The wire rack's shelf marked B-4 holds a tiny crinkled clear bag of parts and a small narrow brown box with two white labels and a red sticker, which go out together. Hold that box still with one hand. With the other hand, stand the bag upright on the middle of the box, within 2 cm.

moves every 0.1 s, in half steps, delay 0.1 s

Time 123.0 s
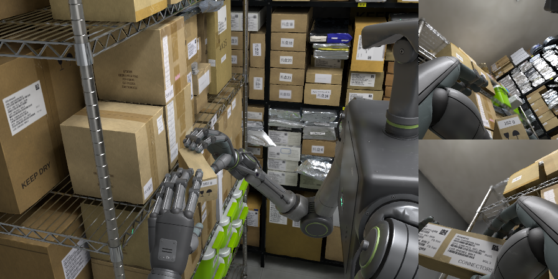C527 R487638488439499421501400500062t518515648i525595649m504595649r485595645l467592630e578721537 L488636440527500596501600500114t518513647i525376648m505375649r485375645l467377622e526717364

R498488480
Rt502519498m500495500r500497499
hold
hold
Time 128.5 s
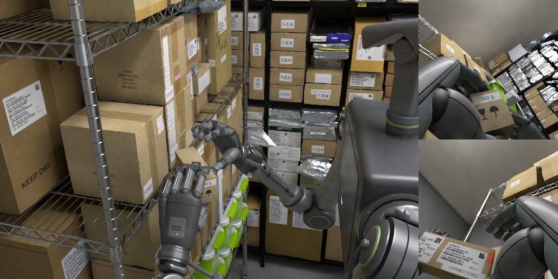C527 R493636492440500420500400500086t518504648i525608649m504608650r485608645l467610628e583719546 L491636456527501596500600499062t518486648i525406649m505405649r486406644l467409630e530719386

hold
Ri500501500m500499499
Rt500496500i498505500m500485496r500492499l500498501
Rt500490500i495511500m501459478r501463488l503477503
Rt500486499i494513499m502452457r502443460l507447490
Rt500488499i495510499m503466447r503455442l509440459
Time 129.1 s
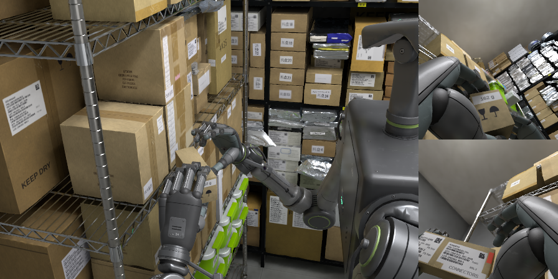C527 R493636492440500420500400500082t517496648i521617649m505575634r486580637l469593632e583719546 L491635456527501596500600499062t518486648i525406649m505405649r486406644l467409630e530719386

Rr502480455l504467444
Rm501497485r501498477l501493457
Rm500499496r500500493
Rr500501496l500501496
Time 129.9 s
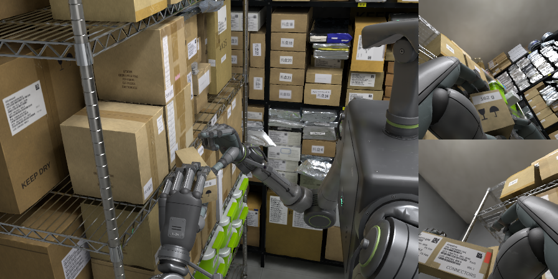C527 R493635494439500421499400502069t517496648i518614651m507552588r488548579l474547571e584718547 L491636456527501596500600499062t518486648i525406649m505405649r486406644l467409630e530719386

R489482573476528484500t500505500i500497498 L504498498502500504500
R490480589472532482500t500505500 L504500498502500504500
R493480603468534485500
R499482615466536485500t500503500i500497500
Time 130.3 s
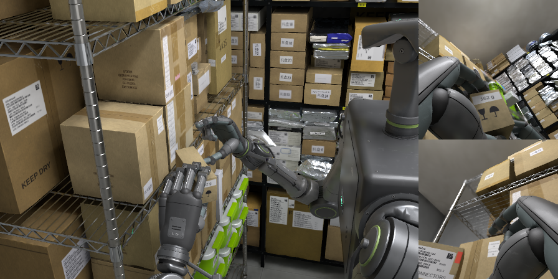C527 R490633507428497431490402515058t518505648i518608649m507552588r488548579l474547571e591715555 L491636456527501596498600500062t518486648i525406649m505405649r486406644l467409630e529719386

R502486612469534487500t500503500
R507490596473528490500t500508500i500491500m500500498r500500498l501500498
R509492577480522496500t501500500i500499500m500500501r500499500l501500500
R508492568482518498500t500498500m500500501
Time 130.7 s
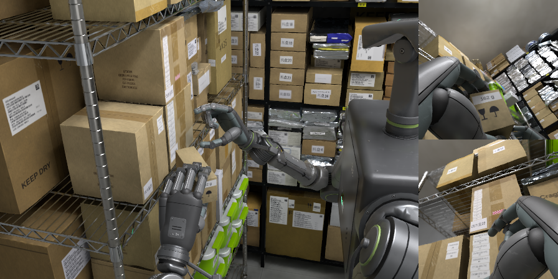C527 R490630525417492445487406533048t518510648i518602649m507552587r488548578l475547570e601708567 L491636456527501596497600500062t518486648i525406649m505405649r486406644l467409630e529719386

R510492569482518498500r500500501l500500501
R516490591476524496500
R522490612472528497500
R526488628468530497500
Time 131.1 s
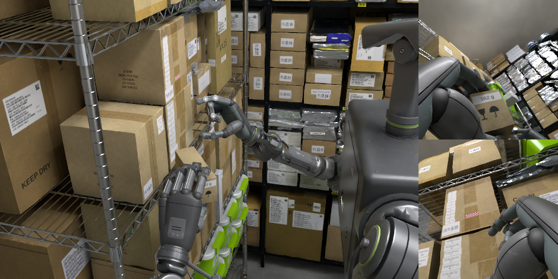C527 R491629539411489456489411544053t518507648i518605649m507552589r488548579l475546571e608702575 L491636456527501596497600500062t518486648i525406649m505405649r486406644l467409630e529719386

R528486634466532497500
R529484636464532497500
R527482636463532495500
R522478635463534495500
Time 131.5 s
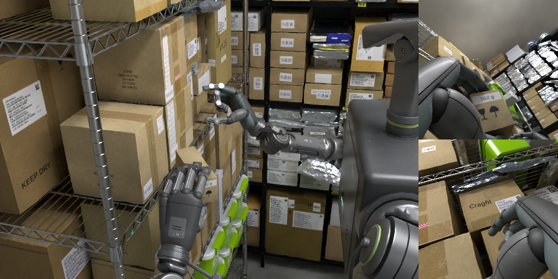C527 R495627562405484473496421562053t518507648i518605649m507552589r488548579l475546571e619687587 L491636456527501596497600500062t518486648i525406649m505405649r486406644l467409630e529719386

R518476631461534496500
R514474625461536494500
R509472618461534492500
R502470606461534490500
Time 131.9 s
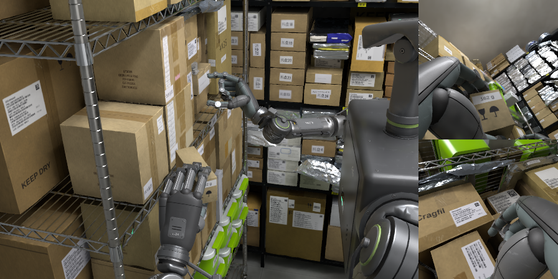C527 R497623584401484494505436577053t518507648i518605649m507552589r488548579l475546571e623667599 L491636456527501596497600500062t518486648i525406649m505405649r486406644l467409630e529719386

R499468595461534488500
R493468581461532486500
R490468569460530484500
R489468555458528482500
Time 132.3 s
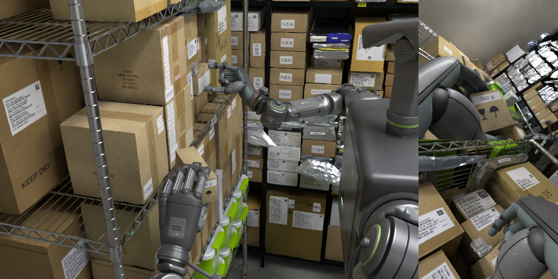C527 R496619601401492513516453587053t518507648i518605649m507552589r488548579l475546571e619648607 L491636456527501596497600500062t518486648i525406649m505405649r486406644l467409630e529719386

R490468543458526480500
R490468527458522478500
R493468515458520478500
R496470502458516476500
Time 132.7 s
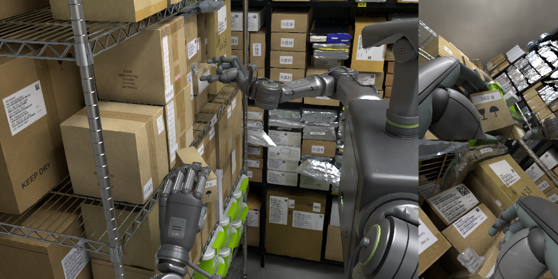C527 R494615609404508527524473593053t518507648i518605649m507552589r488548579l475546571e611633611 L491636456527501596497600500062t518486648i525406649m505405649r486406644l467409630e529719386

R497472494458514476500
R501476488460510478500
R503482486464508479500
R505488486472506484500
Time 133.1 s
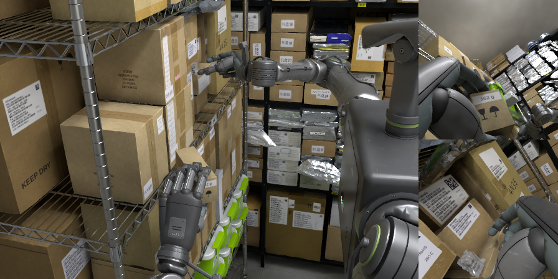C527 R493612609408526530529492595053t518507648i518605649m507552589r488548579l475546571e602623613 L491636456527501596497600500062t518486648i525406649m505405649r486406644l467409630e529719386

R505492487481504488500
hold
hold
Lr499502500
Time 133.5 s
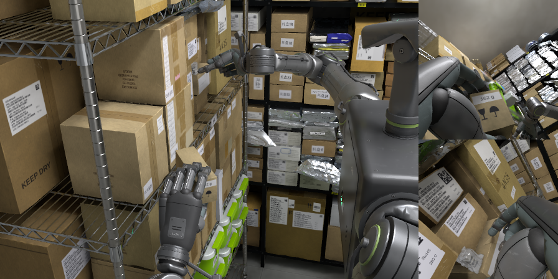C527 R494612607411535529530500595053t518507648i518605649m507552589r488548579l475546571e596620613 L491636456527501596497600500062t518486648i525406649m505405649r486406644l467409630e529719386

R504496498
hold
hold
hold
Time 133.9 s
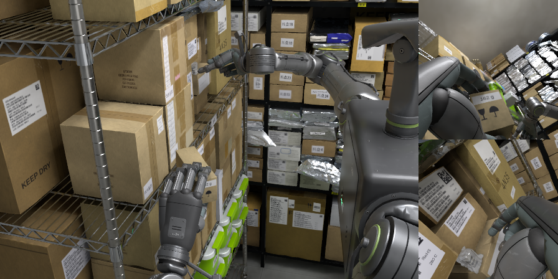C527 R494612607411536528530500595053t518507648i518605649m507552589r488548579l475546571e596620613 L491636456527501596497600500062t518486648i525406649m505405649r485406645l467409630e529719386

R486496503500498498500t500503500i500498500
R471494511497496494500t500507500i500495500
R457494518497494490500t500510500i500492500
R453496518497494488500t500511500i500490500 L500498498
R461500514497494490500t500511500i500489500
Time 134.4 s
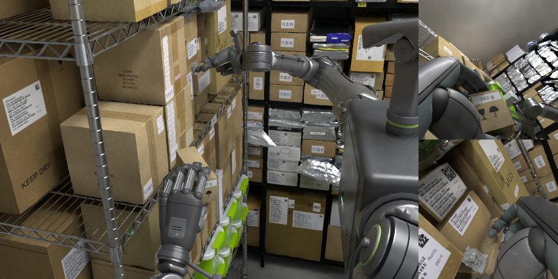C527 R490611609412539527529500596044t518514648i518600649m507552589r488548579l475546571e592624613 L491636456527501596497600500062t518486648i525406649m505405649r485406645l467409630e529719386

R472502507497496494500t500510500i500489500
R484502503500496496500t500509500i500489500
R494500501500498498500t500509500i500489500
Rt500510500i500489500
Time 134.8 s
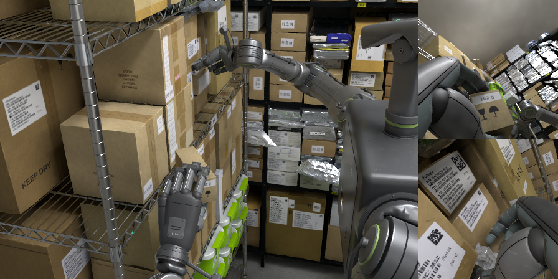C527 R484612611413543523526500597024t517526648i518586649m507552588r488548579l475546571e586629612 L491636457527501596497600500062t518486648i525406649m505405649r485406645l467409630e529719386

Rt501510500i500494500
Rt501500500
Rt500502499i500494498m500500499r500500499l500500499
Rt500505498i501491497m500500496r500500496l501500497
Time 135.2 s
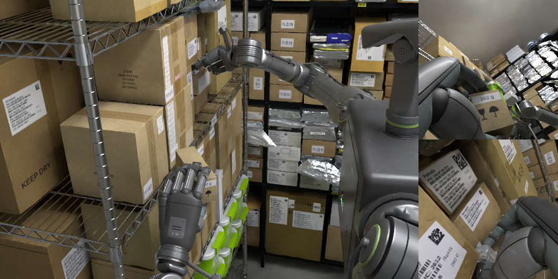C527 R484612611413544523526500597014t518534649i518579650m507552588r488548579l475546571e585630612 L491636456527501596497600500062t518486648i525406649m505405649r485406645l467409630e529719386

hold
Rt501508498i501493499m500500496r500500496l501501497
Rm500500496r500500496l501500497
Rm500500496l500500497
